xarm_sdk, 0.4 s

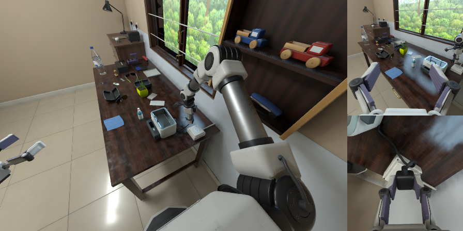R 559 -411 117, -15 -13 -98, 62 -79 1, 35. L 536 275 407, 75 -65 -7, -66 -75 -2, 96. Camera 127 -38 741, 61 -33 -72, -47 -88 0
right.set_servo_cartesian([559.3, -410.9, 116.7, 179.6, 11.3, 38.0])
right.set_gripper_position(308)
left.set_servo_cartesian([536.2, 274.7, 407.0, -161.0, -85.7, -60.1])
left.set_gripper_position(850)

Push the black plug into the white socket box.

right.set_servo_cartesian([544.4, -419.8, 116.5, 179.8, 11.9, 56.5])
right.set_gripper_position(0)
left.set_servo_cartesian([536.2, 274.8, 407.0, -160.2, -85.7, -60.8])
